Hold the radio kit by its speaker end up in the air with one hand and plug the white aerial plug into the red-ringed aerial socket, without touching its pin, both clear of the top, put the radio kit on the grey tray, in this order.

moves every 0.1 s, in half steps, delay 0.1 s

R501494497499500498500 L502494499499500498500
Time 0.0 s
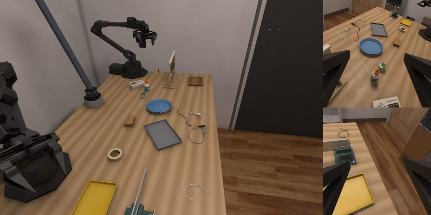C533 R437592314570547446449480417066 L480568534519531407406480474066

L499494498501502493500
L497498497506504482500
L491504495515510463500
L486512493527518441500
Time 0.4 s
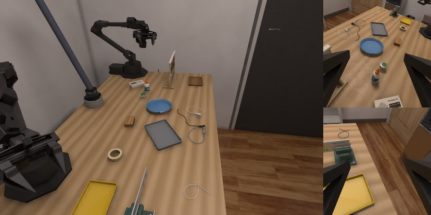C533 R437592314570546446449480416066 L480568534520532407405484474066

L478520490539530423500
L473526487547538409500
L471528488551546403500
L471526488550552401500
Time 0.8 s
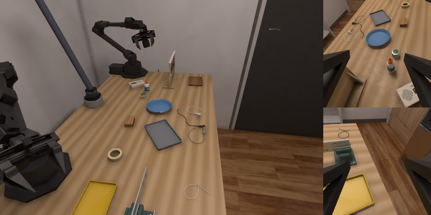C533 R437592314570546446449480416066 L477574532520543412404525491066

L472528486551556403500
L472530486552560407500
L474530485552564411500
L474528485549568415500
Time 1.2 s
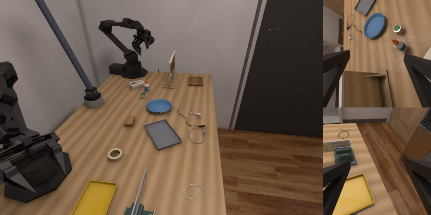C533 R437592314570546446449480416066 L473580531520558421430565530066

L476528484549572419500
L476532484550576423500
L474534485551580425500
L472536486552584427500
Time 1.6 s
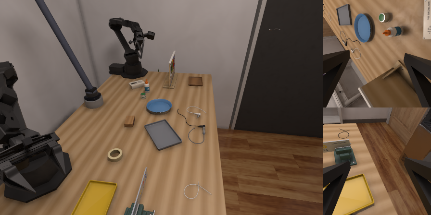C533 R437592314570546446449480416066 L468587529519570431479571567066

L472538486551588431500
L475536487550588438500
L477536486550590443500
L478536488548592448500
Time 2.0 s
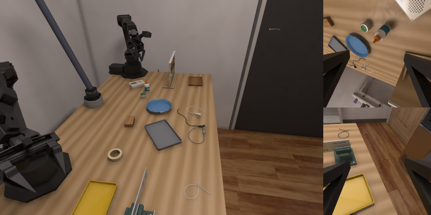C533 R437592314570546446449480416066 L464594528517581444537547580066

L478538488548596450500
L478538488548600454500
L477538486546600459500
L478536488544600465500
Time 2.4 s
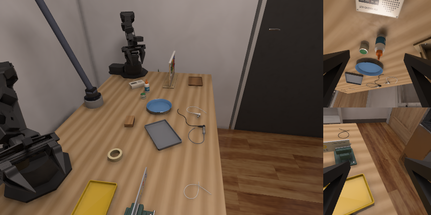C533 R437592314570546446449480416066 L461601527515590459583511555066

L479536487543600469500
L480538489542602472500
L480540489542606476500
L480542489542608482500
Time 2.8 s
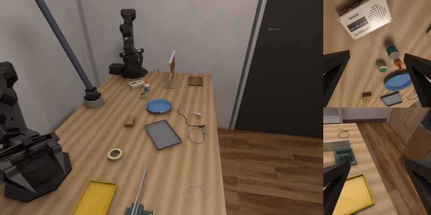C533 R437592314570546446449480416066 L457608526513596475599488503066

L480542489542610487500
L482542488543610493500
L484546487540606497500
L488550488534596499500
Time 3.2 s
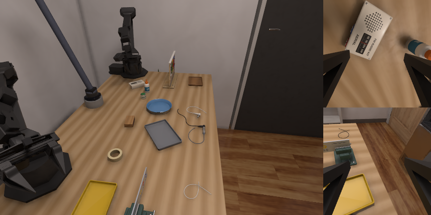C533 R437592314570546446449480416066 L455615526510599492581487443066

L490550491525574503500
L494546496516548502500
L496534500510526502500
hold
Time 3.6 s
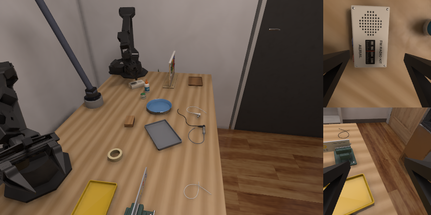C533 R437592314570546446449480416066 L453623525508600503553498415066

hold
hold
L498504501
L494508502502496499500
L489514505504490500500
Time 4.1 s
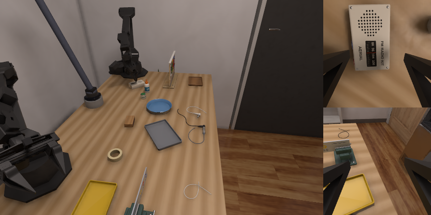C533 R437592314570546446449480416066 L453625526508600504550500413066

L486524508505486502500
L486534508505486502500
L492542508504490500500
L498544505
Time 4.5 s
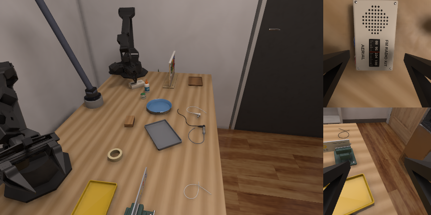C533 R437592314570546446449480416066 L452627526507600507555502417066

L500540504
L502532504
L501522502
hold
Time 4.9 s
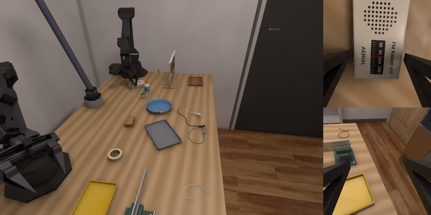C533 R437592314570546446449480416066 L451633527507599508557503418066

hold
L501504502
L501502502500500500460
L501502502500500500460
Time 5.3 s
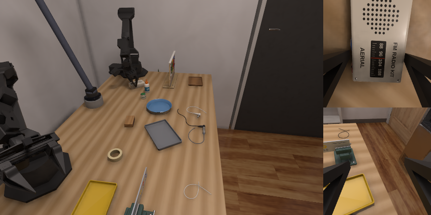C533 R437592314570546446449480416066 L451634527507599508557503418066

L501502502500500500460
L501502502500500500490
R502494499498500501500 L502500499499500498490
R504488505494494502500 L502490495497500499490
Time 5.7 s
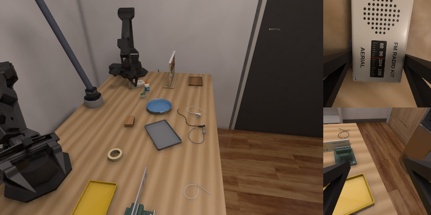C533 R437592314570546446449480416066 L451635527507599508557503418058

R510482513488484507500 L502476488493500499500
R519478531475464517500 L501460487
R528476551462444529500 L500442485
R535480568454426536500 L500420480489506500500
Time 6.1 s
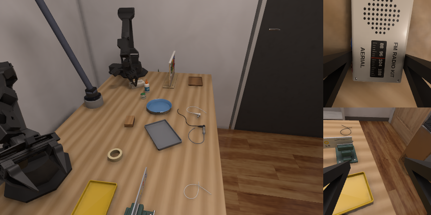C533 R437592315571548449456474414066 L451634527507599509557503418058

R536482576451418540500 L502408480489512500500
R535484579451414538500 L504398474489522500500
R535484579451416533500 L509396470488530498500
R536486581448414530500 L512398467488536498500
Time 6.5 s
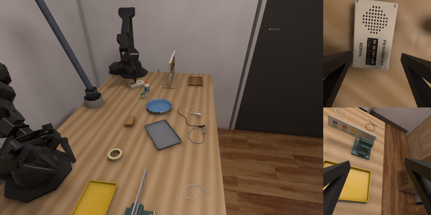C533 R442591326578554467500447415066 L452624526507599507553502415058

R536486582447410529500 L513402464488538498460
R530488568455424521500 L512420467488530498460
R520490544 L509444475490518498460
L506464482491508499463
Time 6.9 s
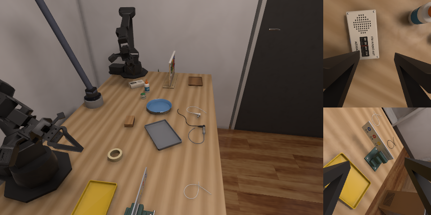C533 R447590338579560488544431443066 L453612522508600504535501406037

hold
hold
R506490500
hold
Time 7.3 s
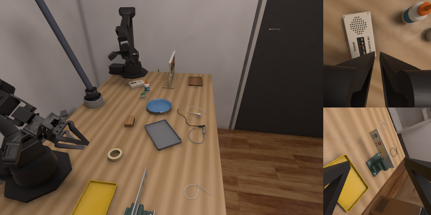C533 R448590341578562492551429451066 L453610521509600503532500405001

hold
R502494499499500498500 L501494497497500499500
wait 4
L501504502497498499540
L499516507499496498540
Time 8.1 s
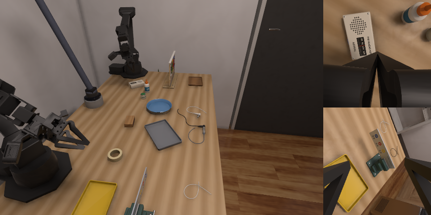C533 R448590341578562492551429451066 L454610521509600503532500405000

L498534516500490500540
L497548523502486499540
L496558528502484499540
L495562530504484498539
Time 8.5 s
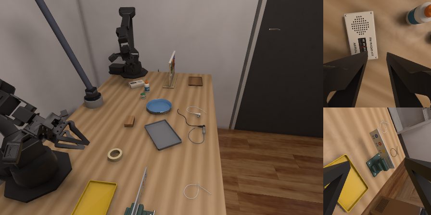C533 R448590341578562492551429451066 L453614523509600503536500407027

L495564530504484498500
L496564532504484498500
L496554528502486499500
L498542520502490499500
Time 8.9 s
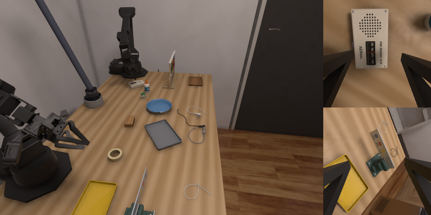C533 R448590341578562492551429451066 L453623527509599506545501411063

L498526512502494499500
hold
hold
hold
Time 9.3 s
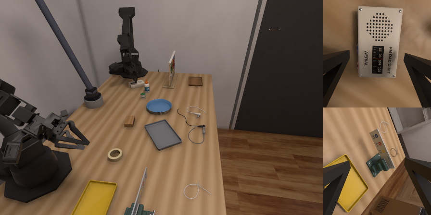C533 R448590341578562492551429451066 L453628529509599507549502413066

L499504498499498498500
L502506495
L502516499501496497500
L503528503
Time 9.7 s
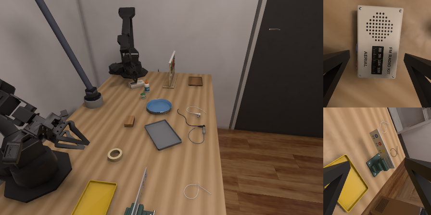C533 R448590341578562492551429451066 L453628529509599507550502413066

L502536506504498498500
L502536506
L502532506
L502524504
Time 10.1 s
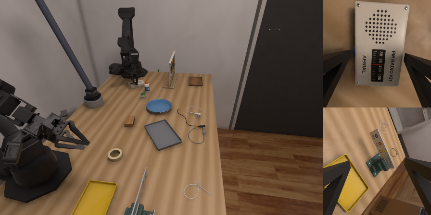C533 R448590341578562492551429451066 L453633530510599508551502414066

hold
hold
hold
hold
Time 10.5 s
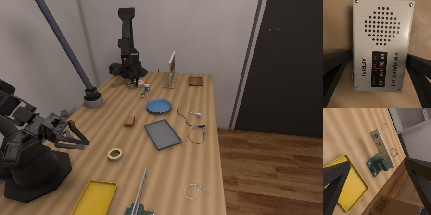C533 R448590341578562492551429451066 L453635530510599509551502414066

L503504501500500500460
L503504501500498500460
L503504503500498500460
L502502504500500500490
L502502504500500500490
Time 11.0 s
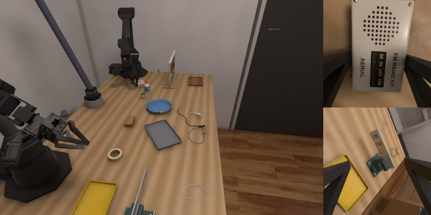C533 R448590341578562492551429451066 L453635530510599508551502414059

L502502504500500500490
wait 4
R507490501493496499500 L500488496497500499500
R512486508484486502500 L498470490494500500500
R518486527470468510500 L499446487
R525486546456446520500 L500418480489504500500
R531486565444428526500 L504394474487516501500
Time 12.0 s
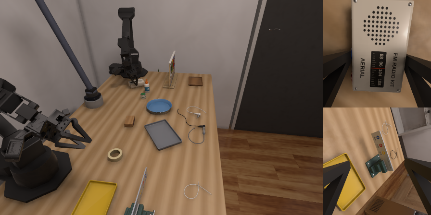C533 R449590343576564493558427462066 L453633530510599509551503414059

R533488575436414529500 L507378469487528499500
R534488581434404528500 L513370458487540499500
R535488583435398525500 L517370447486546497500
R535488585439396521500 L521384437488550498500
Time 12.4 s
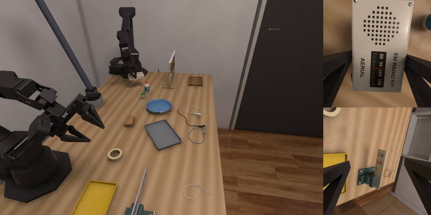C533 R453590354566575503574434516066 L454617526510599505536501407059

R533486586445396519500 L527398428490548498500
R532486587452398515500 L530410416490550496500
R529486585458398513500 L534422404491550495500
R529486585463396511500 L534436389491552493500
